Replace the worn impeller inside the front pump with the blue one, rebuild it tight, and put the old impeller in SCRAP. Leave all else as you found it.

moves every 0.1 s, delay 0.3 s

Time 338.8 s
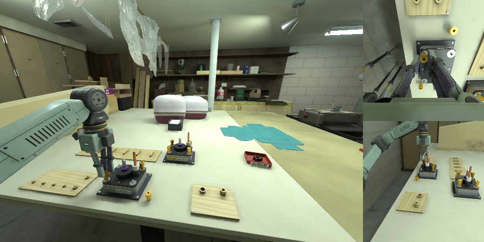C516 R429574336500600500527500596018e411554258

R500500501500554500500e500500500
R500500502500554500500e501499500
R500500502500555500500e501499500
R500500502500555500500e500500500
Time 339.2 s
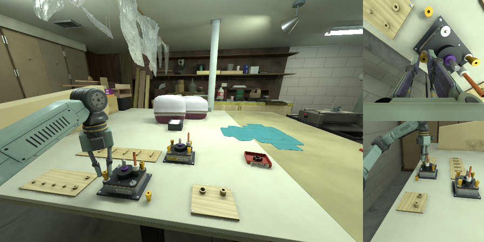C516 R429574336500600500589500546018e411554258

R501500501500554499500e500500500
R501500501500554499500e500500500
R501500501500555499500e500500500
R501500501500555500500e500500500
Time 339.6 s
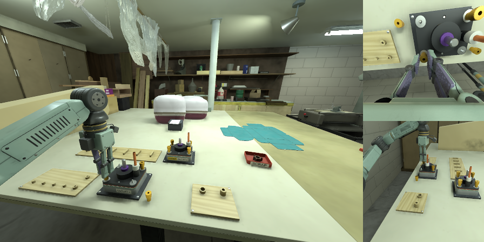C516 R429574337499600499594500465018e411554259

R501500501500555500500e500500500
R501500501500554499500e500500500
R501500500500554499500e500500500
R501500500500554500500e500500500
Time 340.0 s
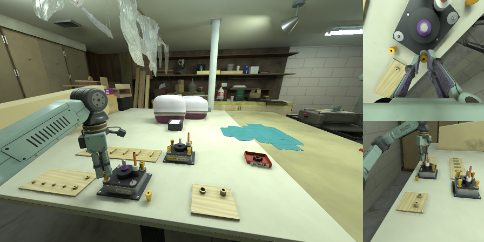C516 R429574337499600500538500408018e411554259

R501500500500554500500e500500500
R501500500500555500500e500500500
R501500500500555500500e500500500
R501500500500555500500e500500500
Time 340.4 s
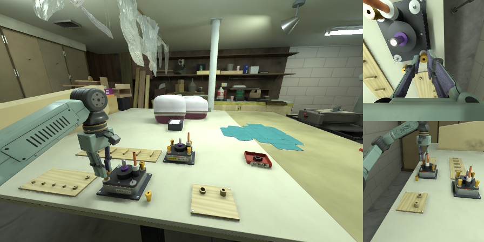C516 R429574337500600500458500409018e411554258

R501500500500550500500e500500500
R500500500500532500500
R500500500499512500500
hold
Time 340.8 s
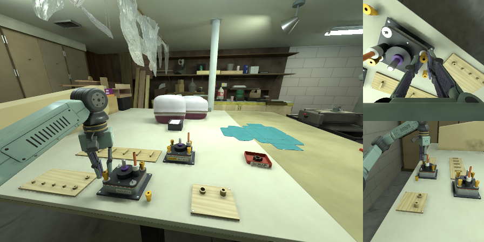C516 R429574337500600500405500469018e411554258

R500500500500500500500
R500500500500499500510
R500500500500498500505
R500500500500494500500
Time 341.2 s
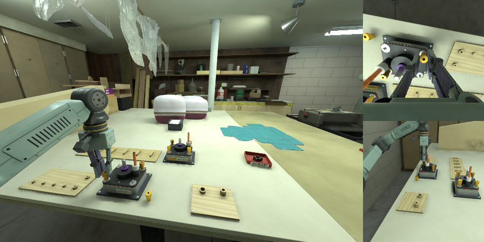C516 R429574337500600499400500498018e411554259

R500500500500476500500
R500500500500457500500e506484490
R499500499500447500500
R500499499501445500500
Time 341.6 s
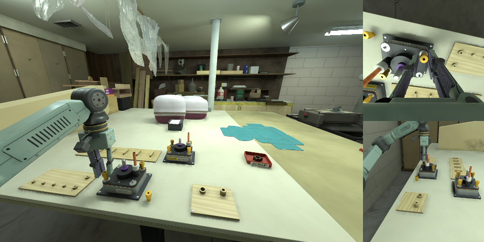C516 R429574337500600500400500494023e411554259

R500500500501445500500
R500500501500446500500e505490496
R500500500500447500500e502496499
R500500500500446500500e501499500
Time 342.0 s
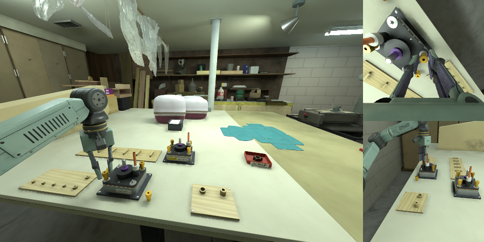C516 R429574337500600500430500429023e414547254

R500500500500446500500e500501500
R500500500500445500500e500499500
R500500500500446500500e499501500
R500500500500447500500e500500499
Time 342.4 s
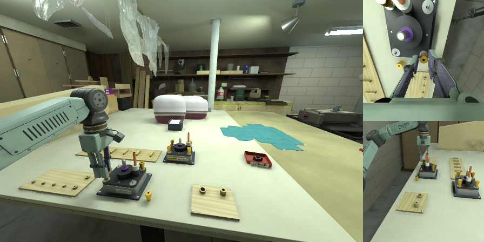C516 R429574337500600500504500400023e415544253

R500500500500447500500e500500500
R500500500500446500500e499502500
R500500500500447500500e500500499
R500500500500446500500e500501500
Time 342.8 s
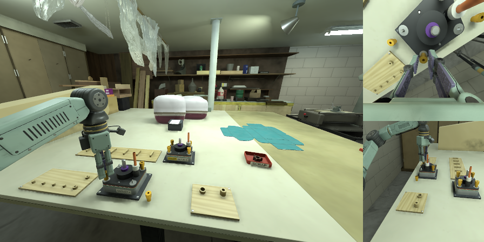C516 R429574337500600500576500435023e415544253

R500500500500446500500e500500499
R500500500500446500500e500500500
R500499500500446500500e499501500
R500500500500446500500e501499499
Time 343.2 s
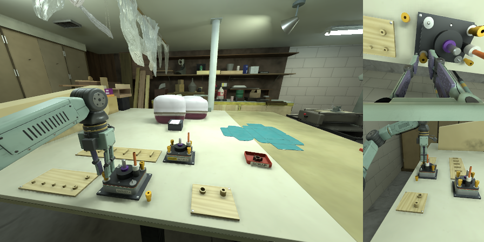C516 R429574337500600500599500511023e415544253

R500500500500445500500e500500500
R500500500500446500500e500500500
R500500500500447500500e500500500
R500500500500446500500e500500501
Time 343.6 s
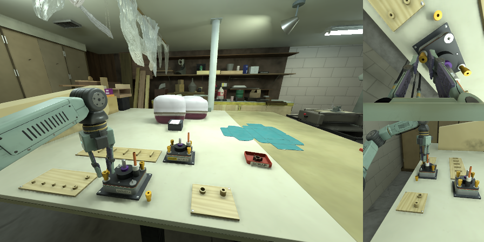C516 R429574337500600500559500581023e415544253

R500500500500447500500e501498500
R500500500500446500500e499501501
R500500500500446500500e502497499
R500501500500450500491
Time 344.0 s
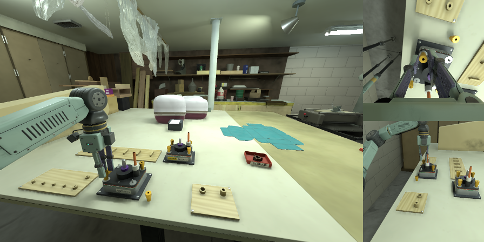C516 R429574337500600500481500598023e415544253

R500500500500467500500
R500499500500490500500
R500500500500519500500
R500500500500543500500
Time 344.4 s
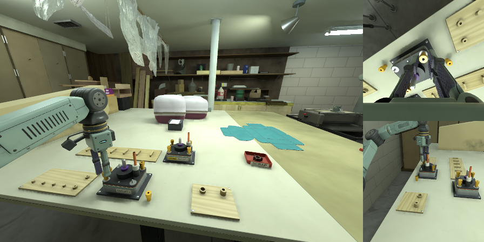C516 R429574337500600500416500555021e417541252

R500500500500553500494e488521510
R500500500500554500500
R500500500500554500500
R499500500500554500500
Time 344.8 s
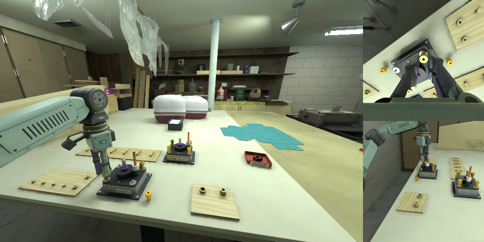C516 R429574337500600500430500572018e416543253

R499500500500555500500
R499500500500554500500e497508505
R499500501500554500500e500501502
R499500501500554500500e501499501
